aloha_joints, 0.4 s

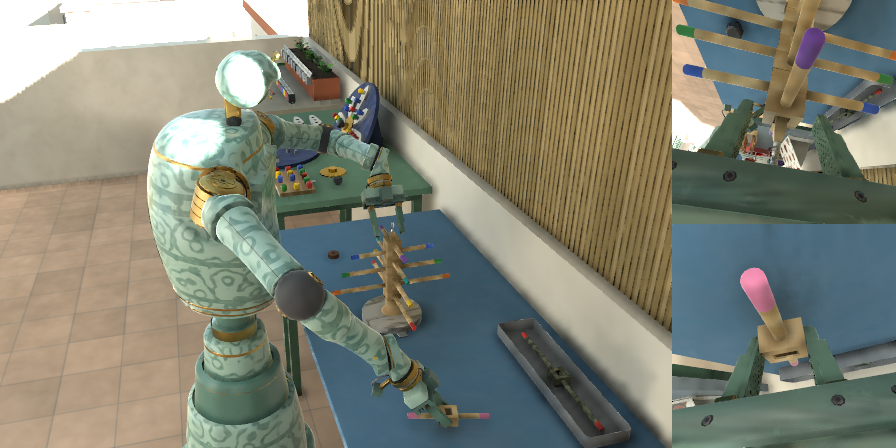R joints 77 53 -123 86 18 -32 108, 540 -367 46, 64 0 -77, -2 100 -1, 39. L joints 64 53 -68 121 99 -67 5, 432 105 263, 18 -61 -77, 96 28 0, 60. Torso joints 365. Base. Camera 376 -1483 1058, -5 90 -44, 100 4 -3
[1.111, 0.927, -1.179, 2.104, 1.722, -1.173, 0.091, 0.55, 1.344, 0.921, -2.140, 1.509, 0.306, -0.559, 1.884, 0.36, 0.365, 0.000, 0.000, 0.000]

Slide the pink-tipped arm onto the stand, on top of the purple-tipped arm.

[1.094, 1.149, -1.172, 2.253, 1.719, -1.198, 0.180, 0.55, 1.513, 0.961, -2.149, 1.835, 0.549, -0.840, 1.823, 0.00, 0.365, 0.000, 0.000, 0.000]
